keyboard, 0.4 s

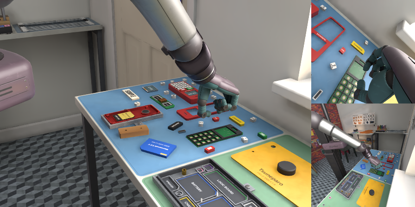R 145 396 788, -1 100 0, 86 1 52, 10, tips 18 29 107, 18 65 108, 6 43 74, -10 40 66, -21 39 60. Base. Camera 450, 0 41 91, 100 0 0

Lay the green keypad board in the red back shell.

> d3 f20 s2 e2
